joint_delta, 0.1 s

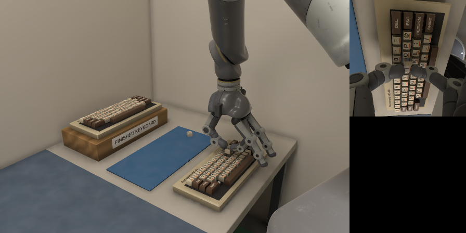R joints -18 43 -42 112 24 51 102, 524 -146 58, -7 -2 -100, -94 -33 8, 9, tips 0 -17 158, 30 112 167, 0 14 160, -30 112 166. Torso joints 811. Camera -16 405 497, 76 -51 -41, -56 -83 0

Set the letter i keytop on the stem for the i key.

R504507505498506494497491t500502499i500500500m500498498r500500500
